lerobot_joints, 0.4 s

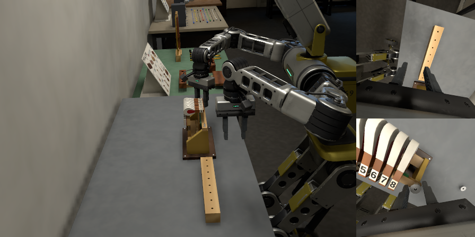R joints 100 36 -96 102 -82 89 -163, 438 -130 923, 0 0 -100, 74 -67 0, 34. L joints 127 74 -106 123 -71 101 -37, 331 300 1000, 0 1 -100, 100 6 0, 42. Torso joints 339. Base. Camera 404 1253 1522, 9 -90 -43, -100 -7 -6
{"right_j1.pos": 100.4, "right_j2.pos": 36.4, "right_j3.pos": -95.7, "right_j4.pos": 102.0, "right_j5.pos": -82.0, "right_j6.pos": 88.5, "right_j7.pos": -162.6, "right_grip.pos": 31, "left_j1.pos": 126.6, "left_j2.pos": 73.8, "left_j3.pos": -105.7, "left_j4.pos": 123.3, "left_j5.pos": -71.1, "left_j6.pos": 101.0, "left_j7.pos": -36.6, "left_grip.pos": 38, "t1.pos": 338.7, "forward.pos": 0.0, "left.pos": 0.0, "turn_left.pos": 0.0}

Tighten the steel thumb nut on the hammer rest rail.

{"right_j1.pos": 100.4, "right_j2.pos": 36.4, "right_j3.pos": -95.7, "right_j4.pos": 102.0, "right_j5.pos": -82.0, "right_j6.pos": 88.5, "right_j7.pos": -162.7, "right_grip.pos": 11, "left_j1.pos": 126.6, "left_j2.pos": 73.8, "left_j3.pos": -105.7, "left_j4.pos": 123.3, "left_j5.pos": -71.1, "left_j6.pos": 101.0, "left_j7.pos": -36.6, "left_grip.pos": 38, "t1.pos": 338.7, "forward.pos": 0.2, "left.pos": 0.0, "turn_left.pos": 0.0}
